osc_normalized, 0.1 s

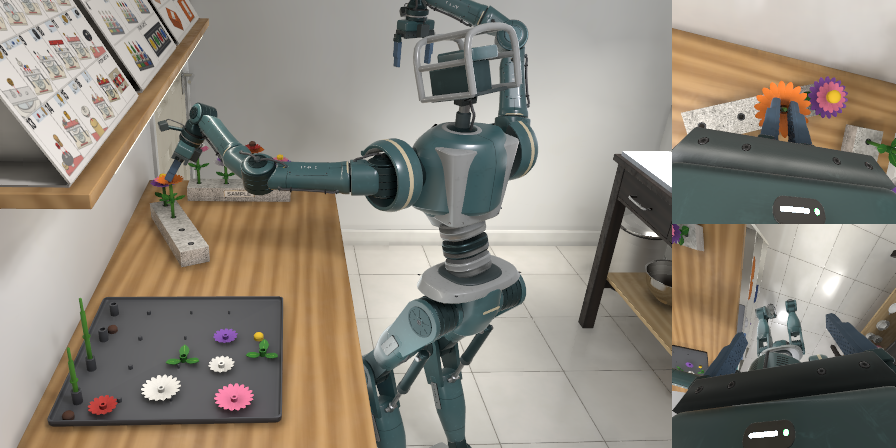R 395 -132 485, 0 0 -100, 0 -100 0, 110. L 578 587 184, 25 43 -87, 86 -51 0, 12. Base. Camera -1088 1168 899, 73 -51 -45, -56 -83 4

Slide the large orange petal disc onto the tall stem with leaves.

[0.000, 0.000, 0.000, 0.000, 0.000, 0.000, -1.00, 0.000, 0.000, 0.000, 0.003, -0.003, 0.000, 0.51, 0.000, 0.000, 0.000]
